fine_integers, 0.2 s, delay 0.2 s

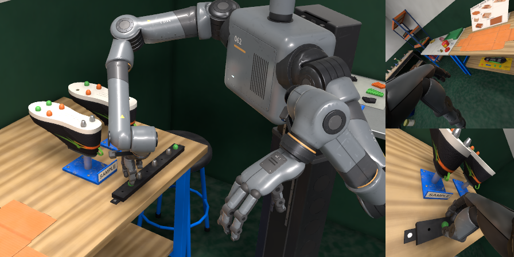R 407 -179 46, 1 0 -100, -16 -99 0, 24, tips 16 27 124, 25 67 125, 6 67 125, -13 40 67. L 413 472 382, 0 0 -100, -100 0 0, 96, tips 17 13 122, 29 -106 123, 6 -107 125, -18 -107 121. Base. Camera 879 1078 978, -42 -77 -49, -89 45 5
40655,-17901,4632,31312,-2499,82,2404,1645,2661,12353,2537,6739,12457,560,6691,12480,-1312,4039,6653,41316,47229,38206,22216,-22208,-2,9600,1685,1263,12196,2906,-10597,12349,560,-10690,12459,-1799,-10702,12099,0,0,0

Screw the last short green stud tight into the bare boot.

40656,-17909,2790,31335,-2491,123,981,1690,3370,12349,2510,5954,12463,560,5797,12481,-1326,4065,6626,41294,47232,38208,22217,-22210,1,9600,1685,1263,12196,2906,-10597,12349,560,-10690,12459,-1799,-10703,12099,4,0,3
